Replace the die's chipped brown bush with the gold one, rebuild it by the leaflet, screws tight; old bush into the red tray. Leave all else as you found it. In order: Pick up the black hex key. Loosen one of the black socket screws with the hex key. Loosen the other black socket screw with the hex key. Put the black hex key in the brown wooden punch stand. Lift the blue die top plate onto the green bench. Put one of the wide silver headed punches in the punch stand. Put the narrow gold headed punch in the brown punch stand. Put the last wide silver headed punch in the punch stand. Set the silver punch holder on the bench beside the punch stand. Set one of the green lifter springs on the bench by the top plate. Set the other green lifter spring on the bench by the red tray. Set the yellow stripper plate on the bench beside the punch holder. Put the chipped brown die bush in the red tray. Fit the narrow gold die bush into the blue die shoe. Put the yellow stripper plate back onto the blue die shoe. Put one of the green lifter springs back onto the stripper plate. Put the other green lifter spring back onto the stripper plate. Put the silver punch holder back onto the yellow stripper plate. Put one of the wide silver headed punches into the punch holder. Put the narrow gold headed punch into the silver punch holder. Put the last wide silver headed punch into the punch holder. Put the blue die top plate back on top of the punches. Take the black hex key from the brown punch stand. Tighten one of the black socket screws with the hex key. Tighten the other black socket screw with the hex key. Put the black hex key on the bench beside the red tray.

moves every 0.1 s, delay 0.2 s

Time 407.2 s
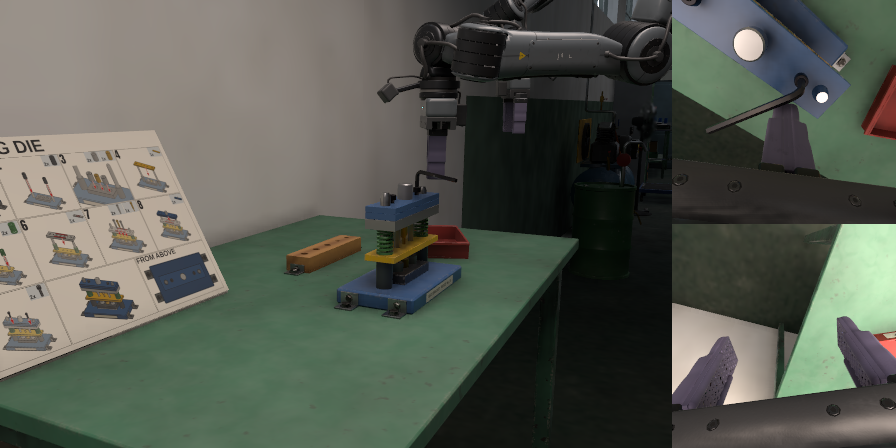C510 R607513664500600500498500400094e635418727 L538527525500600500500500600000e620475530

L469499506500490501500
L475500518500490501500
L485500526500491500500
L499500531500491500500
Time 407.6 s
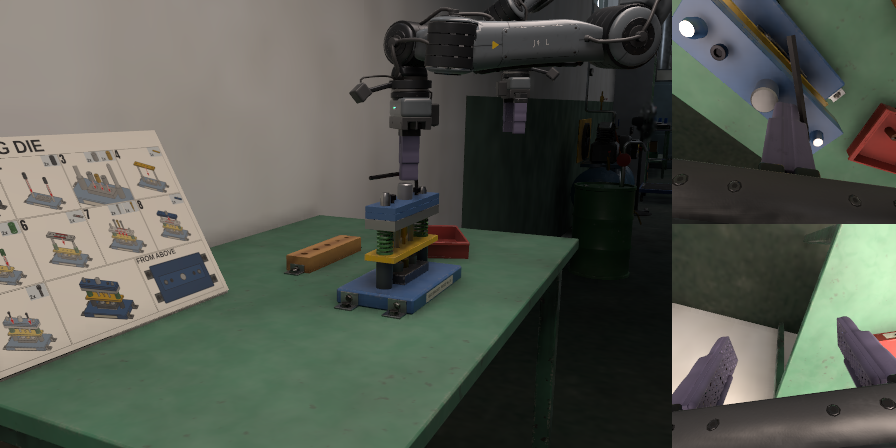C510 R607513664500600500498500400094e635418727 L525527524500600500485500599000e610469522

L510500531500491501500
L523501521500491501500
L530500510500491500500
L531501496500490500500
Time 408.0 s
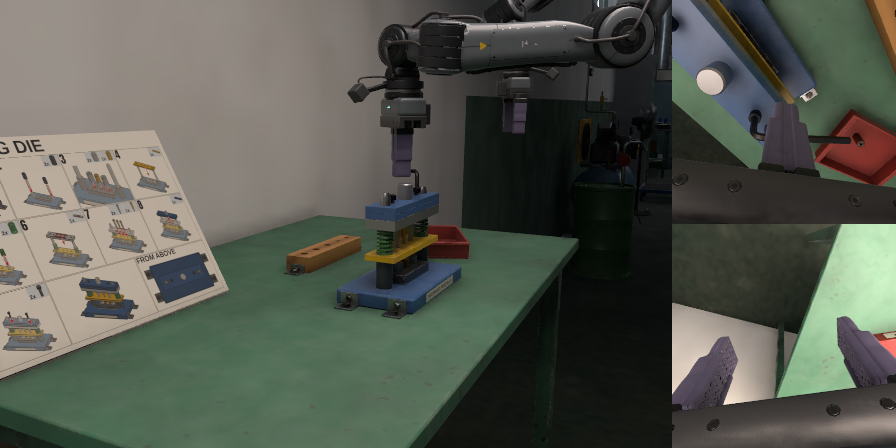C510 R607513664500600500498500400094e635418727 L526527536500600500471500596000e609469525

L527501484500490500500
L517500473500491499500
L504500469500491499500
L489500470500491500500
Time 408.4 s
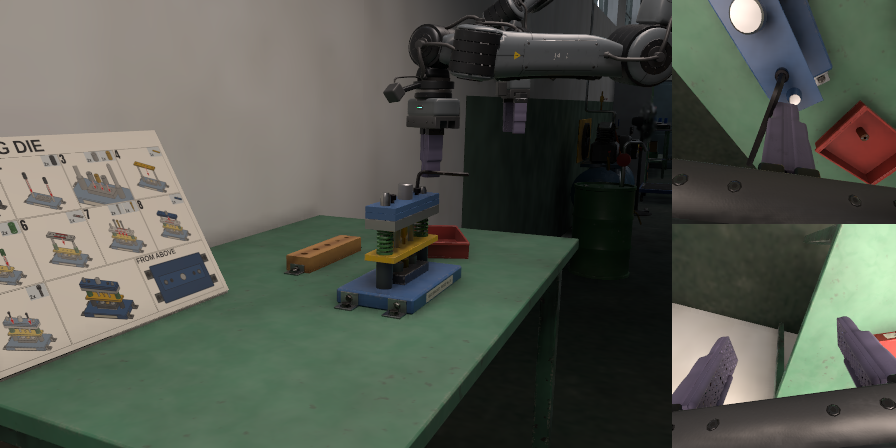C510 R607513664500600500498500400094e635418727 L538527533500600500458500591000e622476531

L479500476500491500500
L471499488500491500500
L468499502500490500500
L473499515499490500500
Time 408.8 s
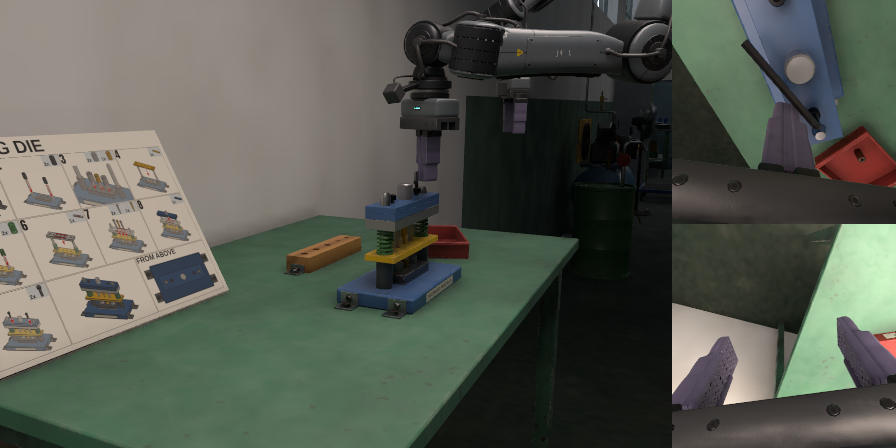C510 R607513664500600500498500400094e635418727 L533527521500600500445500584000e619475526

L482500525499491501500
L495500531500491501500
L507500531501491500500
L520500524500491500500
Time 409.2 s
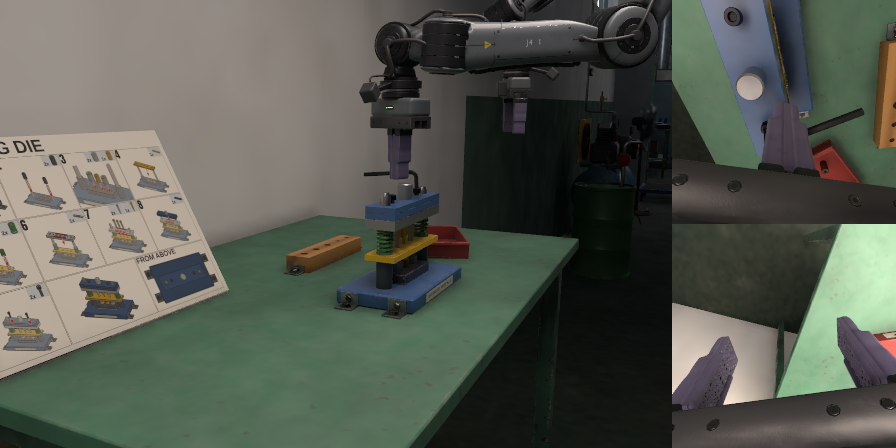C510 R607513664500600500498500400094e635418727 L523527529500600499434501575000e610469523

L528500514500491500500
L532501500500490500500
L529501487500490500500
L519501476500491500500
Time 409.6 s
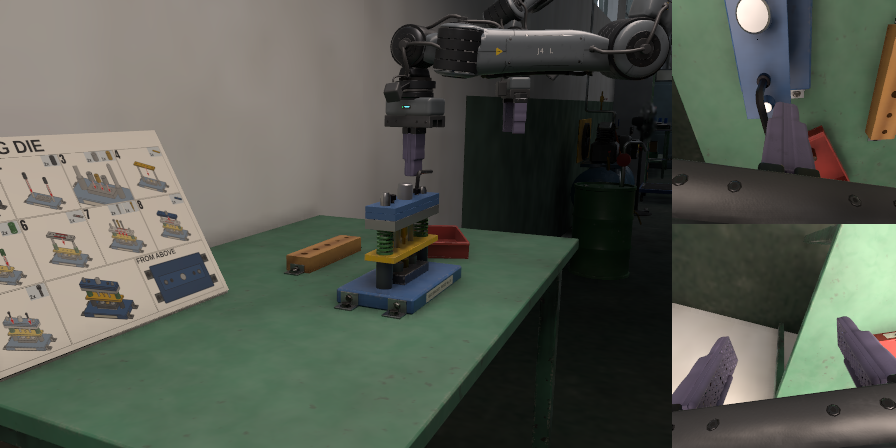C510 R607513664500600500498500400094e635418727 L532527538500600500424500565000e617473529

L508501470500491500500
L493499469500491500500
L482499474500491499500
L473499485500491500500
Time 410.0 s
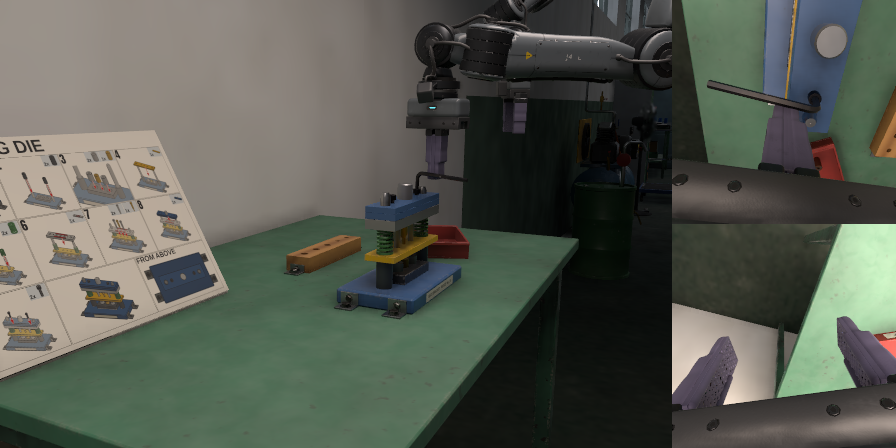C510 R607513664500600500498500400094e635418727 L538527527500600500415500553000e626477529

L469500497500490500500
L472500512500490500500
L477499523499491501500
L490500530499491501500
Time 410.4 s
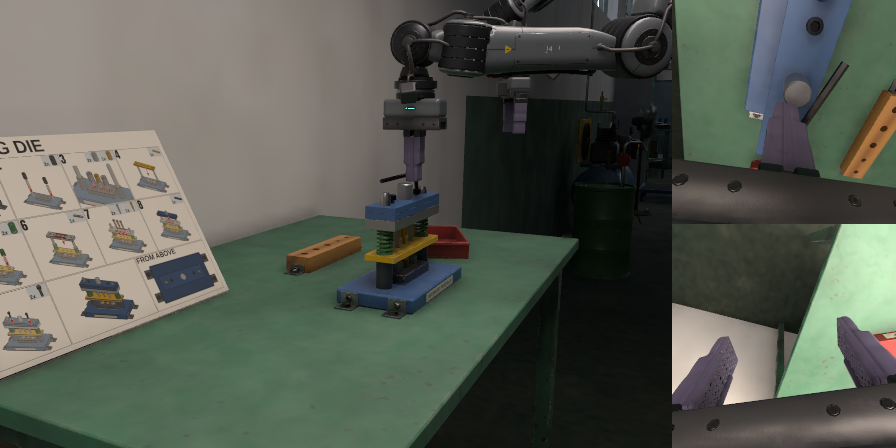C510 R607513664500600500498500400094e635418727 L527527522501600500408501540000e616473524

L502500530500491500500
L505500520
hold
hold
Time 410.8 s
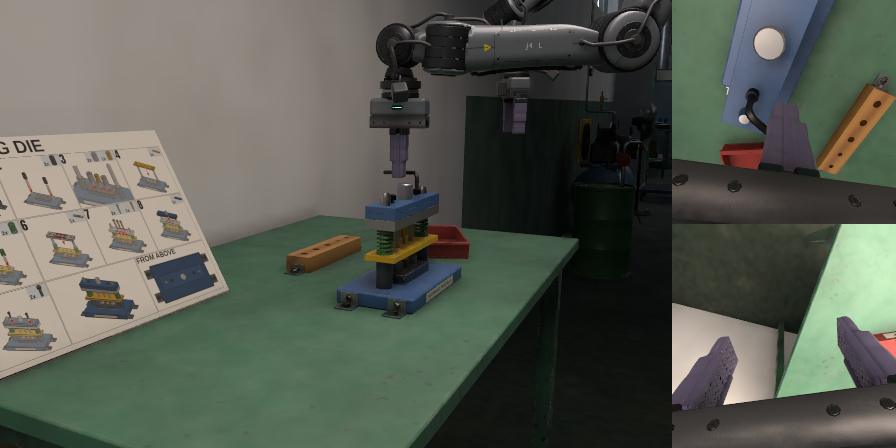C510 R607513664500600500498500400094e635418727 L524527534500600500404500528000e612471526

hold
L513501507500496500500
L526500511500492500500
L532501504500490500500
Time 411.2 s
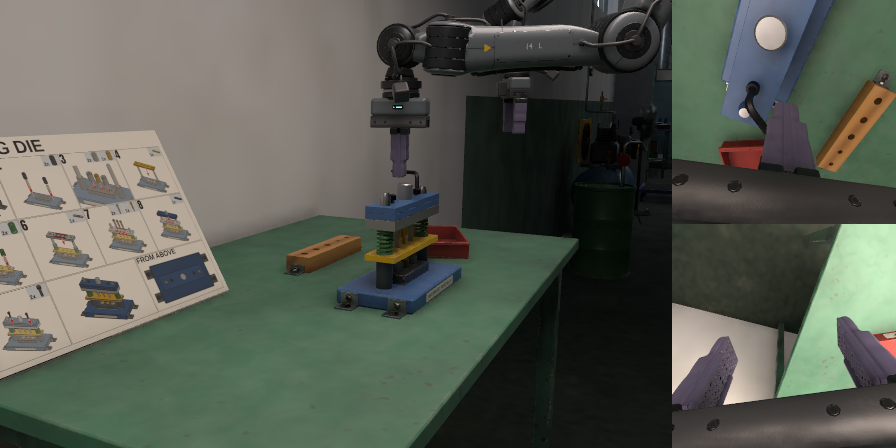C510 R607513664500600500498500400094e635418727 L524527535500600500404500527000e612471527

L530501491500490500500
L522501479500491500500
L512500471500491499500
L497499469500491499500
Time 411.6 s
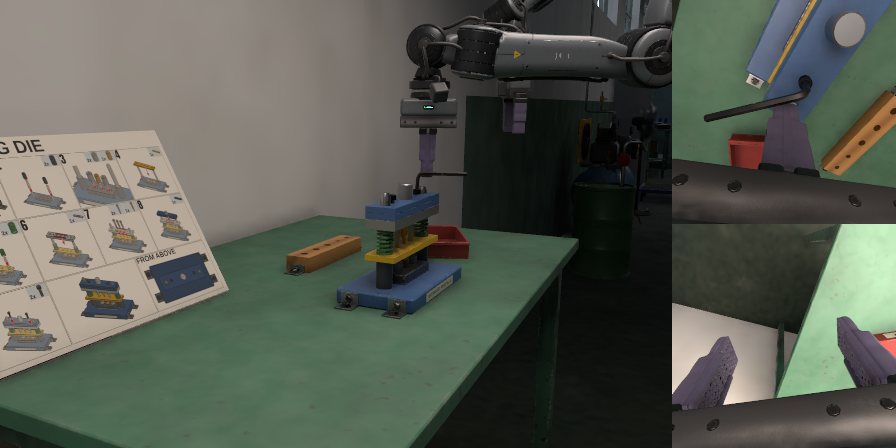C510 R607513664500600500498500400094e635418727 L537527535500600500401500513000e625477529

L485500472500490500500
L474500482500490500500
L469500494500491500500
L470499508500491501500
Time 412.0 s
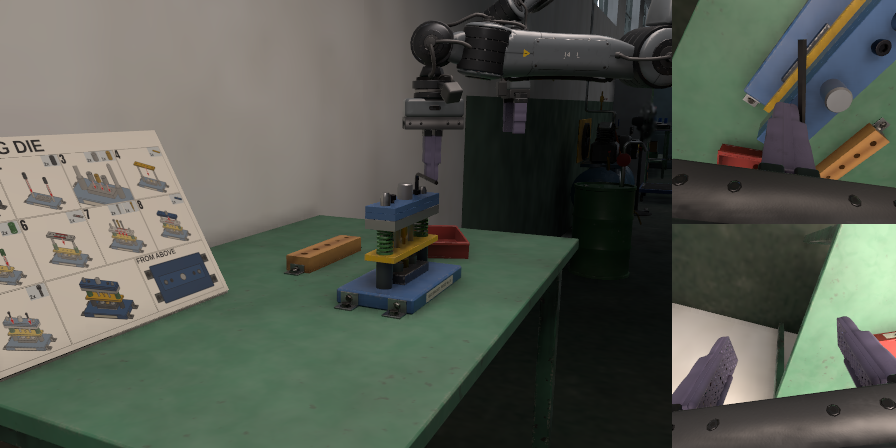C510 R607513664500600500498500400094e635418727 L535527522500600500400500498000e625477526

L476499520500491501500
L488500528500491500500
L499500531500490500500
L514500528500490500500
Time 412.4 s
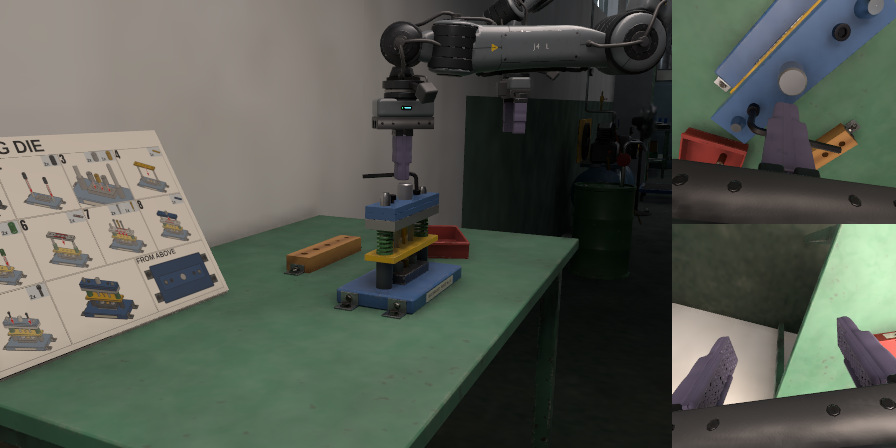C510 R607513664500600500498500400094e635418727 L523527527500600500401500484000e614472524

L525500521500491500500
L530501507500491500500
L531501495500491500500
L525500481500491500500
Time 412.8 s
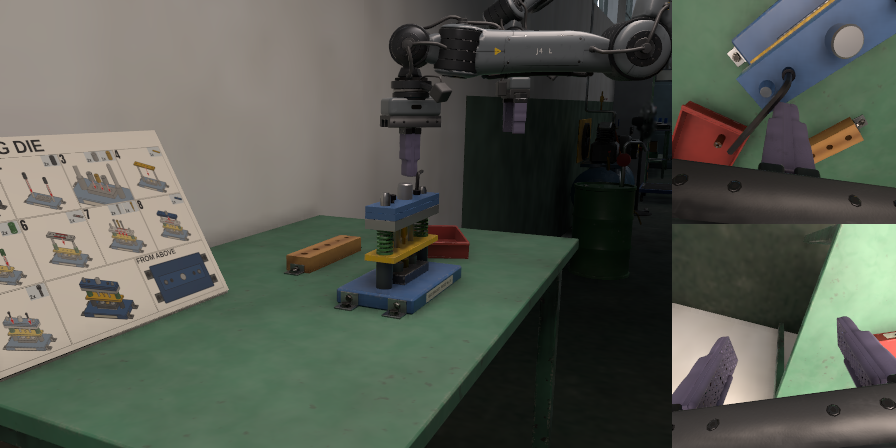C510 R607513664500600500498500400094e635418727 L530527538500600500405500470000e618474528

L515500473500491500500
L501500469500491499500
L489500471500490499500
L476499479500490500500
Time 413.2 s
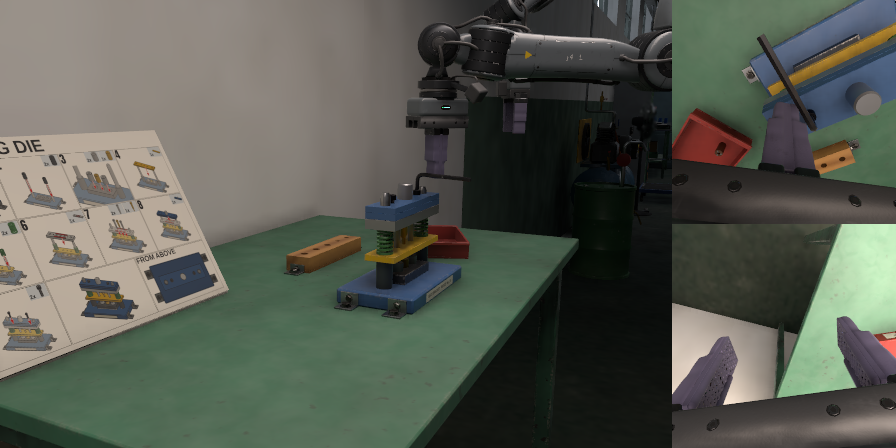C510 R607513664500600500498500400094e635418727 L539527529500600500410500457000e629478527

L470500489499491500500
L466500502499491500500
L467499514500491500500
L472499522500494501500
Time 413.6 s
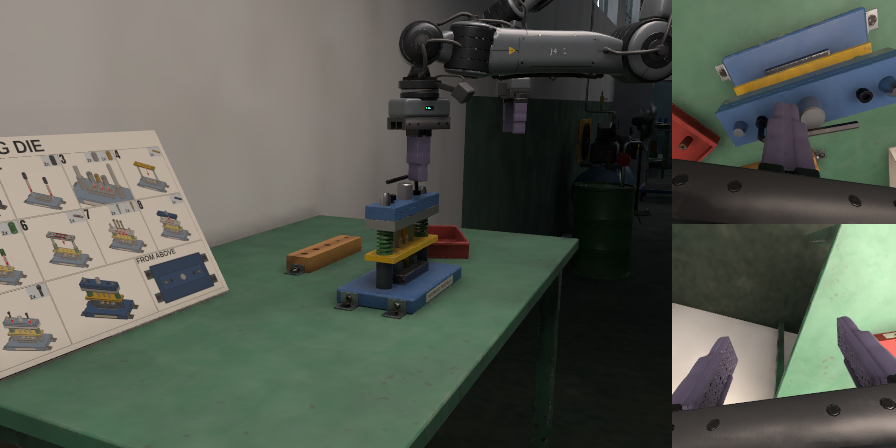C510 R607513664500600500498500400094e635418727 L528527521501600500417500444000e620475524

L479500527500497501500
L490502529
L497503528
L503503524
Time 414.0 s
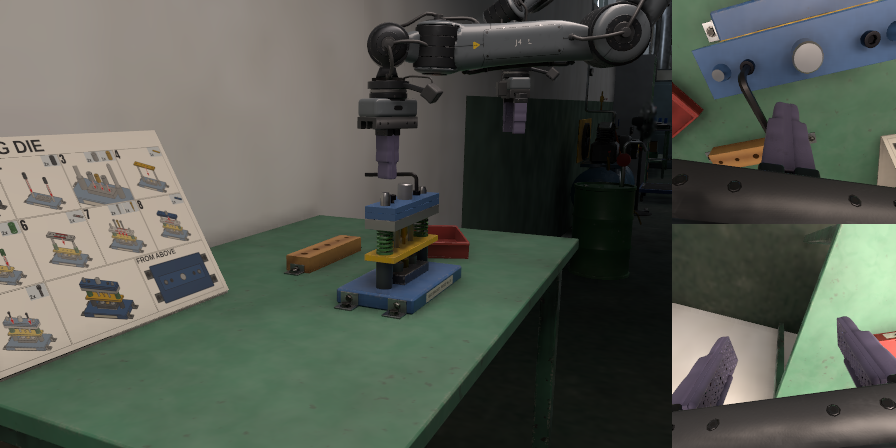C510 R607513664500600500498500400094e635418727 L518527531500600500422500437000e608468526

L508501520
L510501517
L509501515
L506501512
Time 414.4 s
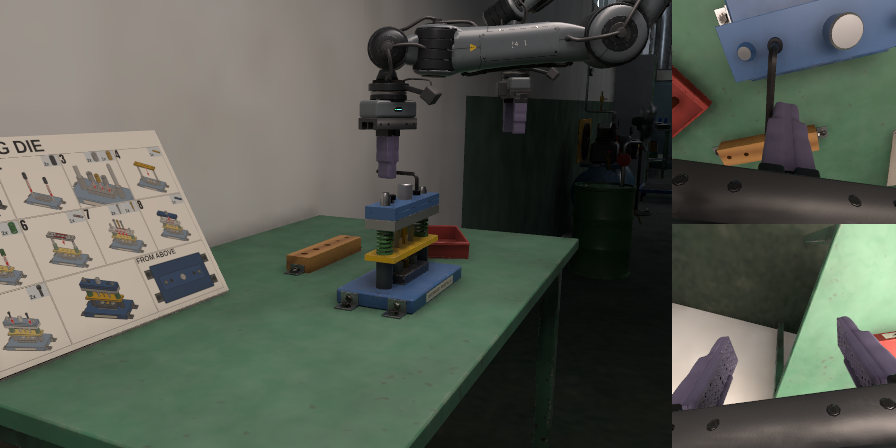C510 R607514664500600500498500400094e634418727 L519528538500600499422499437000e609469529

hold
hold
L499500506
L496497502501500499522
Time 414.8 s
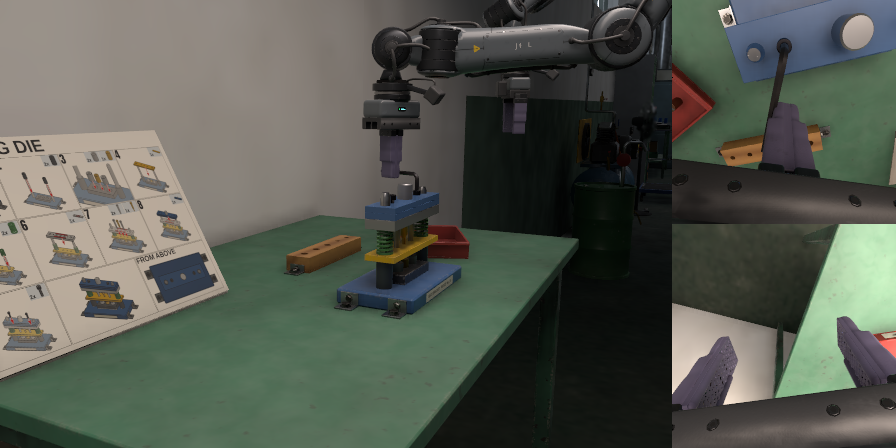C510 R607514663500600500498500400094e634418727 L520528539499600499422499437000e611470529

L497486501
L502475497500499499500
L513477488499498498500
L523486481498497498500
